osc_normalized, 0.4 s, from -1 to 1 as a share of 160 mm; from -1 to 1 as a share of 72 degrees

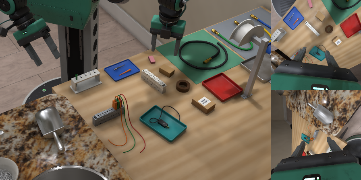R 554 154 1096, 21 59 -78, -6 -79 -61, 79. L 357 507 1079, 0 0 -100, 0 100 0, 69. Camera 1530 644 1973, -72 -14 -68, -25 97 7

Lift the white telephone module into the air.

[-0.092, 0.230, -0.179, 0.426, -0.073, -0.045, -0.24, -0.211, 0.137, -0.553, -0.005, 0.002, 0.005, 0.01]
